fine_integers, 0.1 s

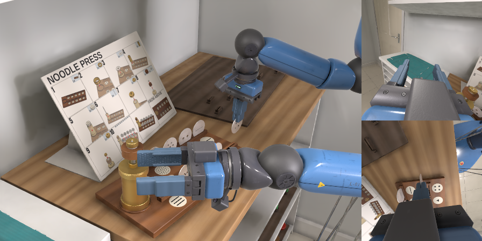R 398 -176 105, 5 -8 -100, -87 48 -8, 1. L 532 336 269, 97 26 0, 26 -97 -1, 63. Base. Camera 384 842 670, 15 -85 -50, -98 -18 1
39816,-17593,10470,15896,-27028,1521,77,53190,33613,26947,-20858,-2651,-20772,6346,0,0,0

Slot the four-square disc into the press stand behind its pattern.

40918,-12889,10444,15691,-27232,1472,0,53205,33609,26939,-20875,-2631,-20782,6346,-15,2,1
